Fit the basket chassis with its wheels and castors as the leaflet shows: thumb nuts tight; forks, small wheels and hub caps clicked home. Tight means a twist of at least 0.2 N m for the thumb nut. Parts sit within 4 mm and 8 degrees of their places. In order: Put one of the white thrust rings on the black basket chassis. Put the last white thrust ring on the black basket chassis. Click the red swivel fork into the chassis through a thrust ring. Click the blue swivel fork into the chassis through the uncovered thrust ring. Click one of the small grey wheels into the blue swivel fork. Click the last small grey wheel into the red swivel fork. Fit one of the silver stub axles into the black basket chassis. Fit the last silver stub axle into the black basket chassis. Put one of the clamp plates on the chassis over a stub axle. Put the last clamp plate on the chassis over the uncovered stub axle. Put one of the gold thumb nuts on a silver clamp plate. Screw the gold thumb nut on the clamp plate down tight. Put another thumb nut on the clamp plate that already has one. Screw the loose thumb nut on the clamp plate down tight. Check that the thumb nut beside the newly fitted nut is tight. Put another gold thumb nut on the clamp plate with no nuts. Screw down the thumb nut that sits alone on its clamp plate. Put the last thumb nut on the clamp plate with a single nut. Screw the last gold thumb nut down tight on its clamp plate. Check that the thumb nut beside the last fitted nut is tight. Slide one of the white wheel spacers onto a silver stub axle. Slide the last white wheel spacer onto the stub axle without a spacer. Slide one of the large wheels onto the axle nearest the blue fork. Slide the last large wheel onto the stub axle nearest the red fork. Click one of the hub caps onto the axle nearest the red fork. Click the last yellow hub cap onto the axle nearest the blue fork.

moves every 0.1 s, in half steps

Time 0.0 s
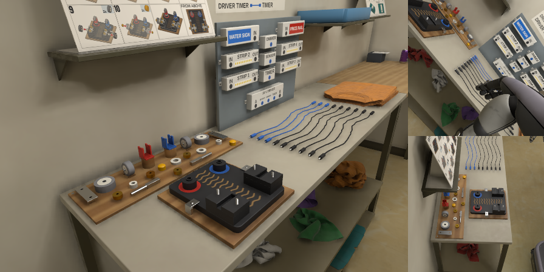C524 R644550412500600500427500568081t513490603i518589604m503590605r489590602e622467351

R499498498
hold
Ri501500500r500491501
Rm501500500r500464495
Ri502500500m502500500r502446473
Rr502457456
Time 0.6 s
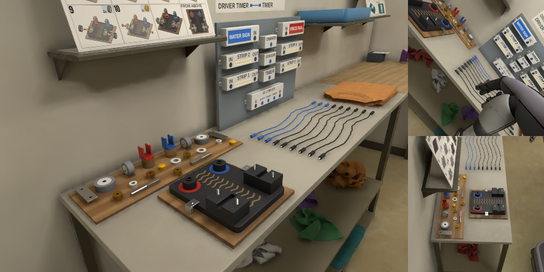C524 R644550412500600500427500568081t513490603i519589604m504590605r489565601e622467351

Rr502480461
Rr501497479
hold
Rr500500497
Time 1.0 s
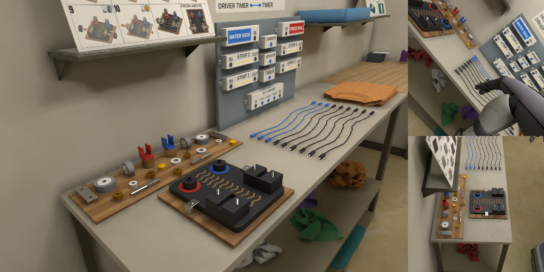C524 R644550412500600500427500568081t513489603i520589604m505590605r492533557e622467351

hold
R497502499502500499500
R496504501502500496500
R494510502503500493500e501498497
R492514506505500489500e502496496
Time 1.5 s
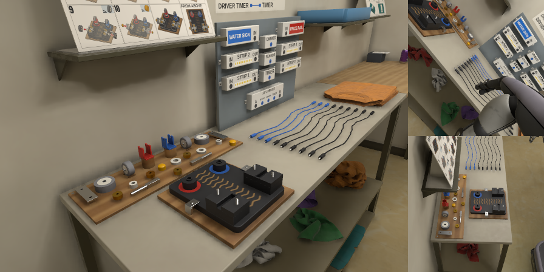C524 R644551412501600501427501568081t513489603i520589604m505590605r491533556e622467351

R490518507507500486500e503494493
R488524508508500483500e503492493
R486526507509500477500e502492492
R481528508509498474500e500490490
